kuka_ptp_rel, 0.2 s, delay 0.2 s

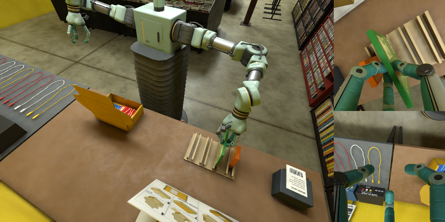R joints 124 74 -93 127 -125 129 112, 375 -370 339, 25 -7 -97, 26 97 0, 62, tips 0 -39 146, 34 20 147, -33 20 147. L joints 107 93 -111 87 -115 79 -107, 410 658 154, 34 7 -94, 19 -98 0, 5, tips 0 15 146, 6 -6 144, -5 -6 143. Torso joints 416. Base. Camera 835 624 768, -53 -37 -76, -57 82 0

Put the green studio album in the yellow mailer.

R: PTP_REL {A1 -0.01, A2 -0.05, A3 0.01, A4 0.00, A5 0.01, A6 0.01, A7 0.05}
R: GRIP(62.0)
L: PTP_REL {A1 -1.56, A2 -2.04, A3 1.61, A4 10.42, A5 -6.39, A6 4.48, A7 10.60}
L: GRIP(8.1)
L: SET_index({index_x -2.9, index_y -1.0, index_z -1.8})
L: SET_middle({middle_x 3.0, middle_y -1.9, middle_z -1.8})
